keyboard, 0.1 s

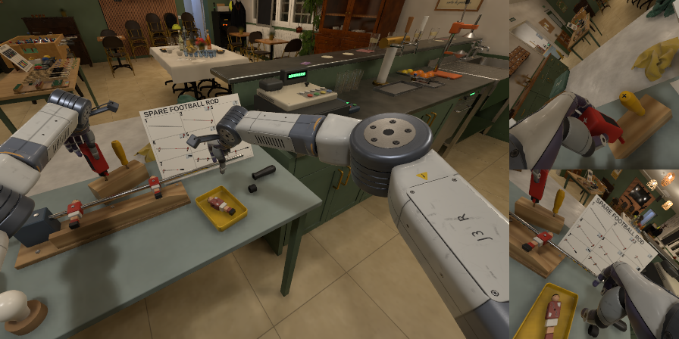R -119 419 562, -3 100 6, -51 -7 86, 30, tips 15 16 125, 15 78 126, 6 43 74, -10 40 66, -21 39 60. L -554 405 604, -7 100 -3, 75 3 -66, 36, tips 22 -22 124, 21 -74 126, 5 -71 125, -12 -66 122, -27 -88 110. Base. Head 2 38. Camera 596, 0 62 79, 100 0 0

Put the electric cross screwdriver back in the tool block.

R> x1 L> z4 thumb 0 2 0 index 0 -3 0 middle 0 -3 0 ring 0 -3 0 little 0 -3 -1
